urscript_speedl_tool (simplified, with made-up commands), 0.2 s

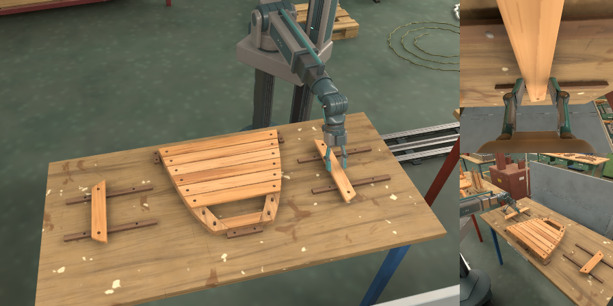R 385 1115 987, 11 88 -46, 97 0 22, 45. Base. Camera 1156, 0 73 69, 100 0 0

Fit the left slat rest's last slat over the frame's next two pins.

speedl(in_tool([-0.031, -0.010, -0.054, 0.01, 0.00, 0.02]), a=5)
rq_move(160)
set_base([0.000, 0.000, 0.00])
